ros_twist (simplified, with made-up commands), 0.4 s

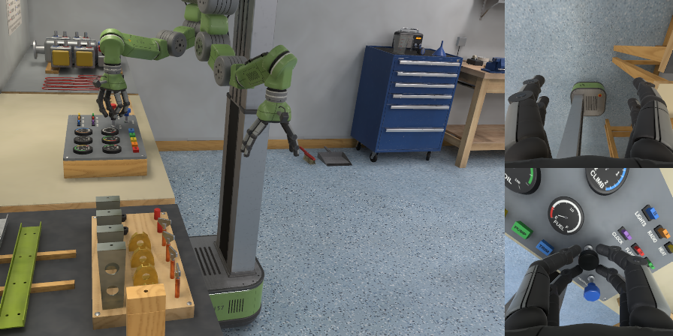R 417 95 118, 0 -1 -100, 73 -68 0, 21, tips 18 -18 147, 18 18 147, -18 18 147, -18 -18 147. L 4 633 168, 0 0 -100, 100 -3 0, 126, tips 18 74 147, 18 -74 147, -18 -74 147, -18 74 147. Base. Camera 486 1888 647, -30 -88 -37, -95 29 9

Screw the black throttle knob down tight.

right_twist: {linear: {x: 0.000, y: 0.000, z: 0.000}, angular: {x: 0.00, y: 0.00, z: 0.00}}
right_gripper: {position: 0.008}
right_thumb: {thumb_x: -0.001, thumb_y: 0.019, thumb_z: 0.001}
right_index: {index_x: 0.000, index_y: -0.018, index_z: 0.000}
right_middle: {middle_x: 0.000, middle_y: -0.017, middle_z: 0.000}
right_ring: {ring_x: 0.000, ring_y: 0.016, ring_z: 0.000}
left_twist: {linear: {x: 0.000, y: 0.000, z: 0.000}, angular: {x: 0.00, y: 0.00, z: 0.00}}
left_gripper: {position: 0.126}
left_thumb: {thumb_x: 0.000, thumb_y: 0.000, thumb_z: 0.000}
left_index: {index_x: 0.000, index_y: 0.000, index_z: 0.000}
left_middle: {middle_x: 0.000, middle_y: 0.000, middle_z: 0.000}
left_ring: {ring_x: 0.000, ring_y: 0.000, ring_z: 0.000}
cmd_vel: {linear: {x: 0.000, y: 0.000}, angular: {z: 0.000}}
